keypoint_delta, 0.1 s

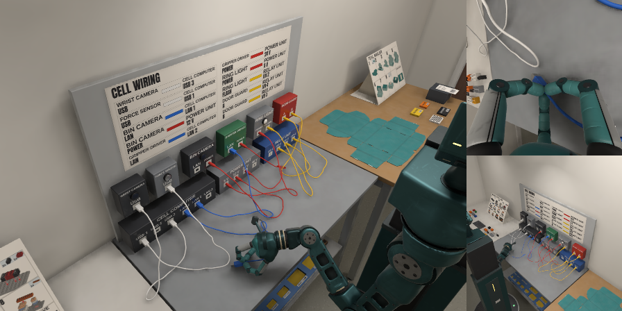R 39 951 651, -64 77 -2, 77 64 2, 4, tips 0 -9 134, 8 5 135, -10 6 135. Base. Camera 976, 1 61 79, 100 -1 0

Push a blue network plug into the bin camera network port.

R500484500503503500496497500t500504498i491495494m509495495 B500500500
